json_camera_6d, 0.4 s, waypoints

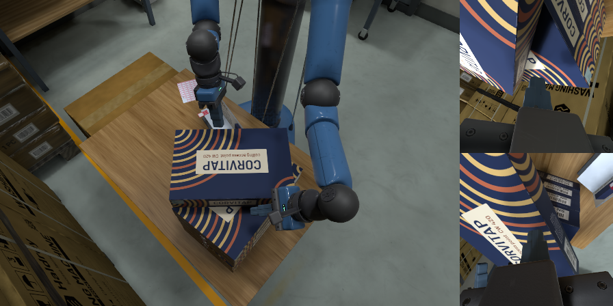R -34 -89 844, 15 77 62, 28 -63 72, 0. L 70 147 734, -64 22 74, 9 97 -21, 0. Base. Camera 1694, -1 -50 -86
{"right": {"position": [-0.034, -0.089, 0.844], "rotation": [-0.947, -0.068, 0.314, 0.284, -0.634, 0.719], "gripper": 0.000}, "left": {"position": [0.070, 0.147, 0.734], "rotation": [0.763, 0.066, 0.643, 0.092, 0.974, -0.209], "gripper": 0.000}, "base": [0.000, 0.000, 0.000]}

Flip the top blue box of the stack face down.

{"right": {"position": [-0.091, -0.036, 0.804], "rotation": [-0.706, -0.242, 0.666, 0.622, -0.662, 0.419], "gripper": 0.000}, "left": {"position": [0.141, 0.108, 0.724], "rotation": [0.545, -0.143, 0.826, 0.412, 0.904, -0.115], "gripper": 0.000}, "base": [0.000, 0.000, 0.001]}
